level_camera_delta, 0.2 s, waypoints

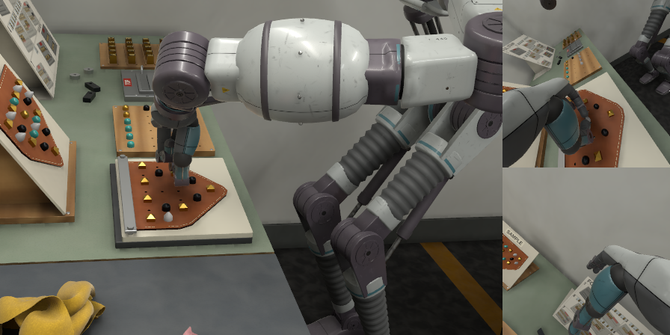R -387 157 1515, 0 100 0, -91 0 -41, 119, tips 21 -14 152, 30 130 154, 6 130 155. L -84 534 1082, 1 100 -5, 31 -5 -95, 0, tips 24 -43 134, 28 -70 136, 9 -55 80. Camera 1357, 3 42 91, 100 -8 0

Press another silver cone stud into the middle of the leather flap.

R500500500 L499507500500500500501t501491496i501508496m500500500
